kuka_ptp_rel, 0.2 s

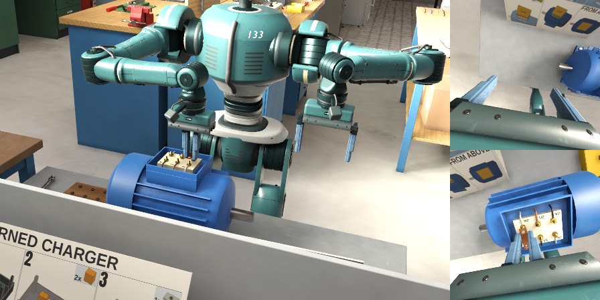R joints 83 18 -82 102 -96 96 -97, 408 -13 264, 0 0 -100, 0 -100 0, 13. L joints 108 73 -99 119 -81 94 -134, 378 316 325, 0 -1 -100, 0 -100 1, 110. Torso joints 460. Base. Camera 1507 409 850, -86 -26 -44, -31 95 5

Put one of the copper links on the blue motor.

R: PTP_REL {A1 -0.36, A2 -0.20, A3 -0.65, A4 -0.07, A5 -0.75, A6 -0.21, A7 0.14}
R: GRIP(9.6)
